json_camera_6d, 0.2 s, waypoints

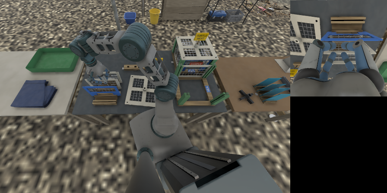R -297 -117 684, 0 44 90, -72 -62 31, 28, tips 0 -23 157, 24 0 158, 0 23 158, -23 0 158. Base. Camera 1534, 0 -44 -90
{"arm": {"position": [-0.297, -0.117, 0.684], "rotation": [-0.698, 0.644, -0.314, -0.716, -0.624, 0.312], "gripper": 0.028, "thumb": [0.000, -0.023, 0.157], "index": [0.024, 0.000, 0.158], "middle": [0.000, 0.023, 0.158], "ring": [-0.023, 0.000, 0.158]}, "base": [0.000, 0.000, 0.000]}

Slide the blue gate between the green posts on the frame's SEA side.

{"arm": {"position": [-0.342, -0.106, 0.684], "rotation": [-0.697, 0.643, -0.317, -0.717, -0.627, 0.304], "gripper": 0.028, "thumb": [0.000, -0.024, 0.157], "index": [0.023, 0.000, 0.158], "middle": [0.000, 0.023, 0.158], "ring": [-0.023, 0.000, 0.158]}, "base": [0.000, 0.000, 0.000]}
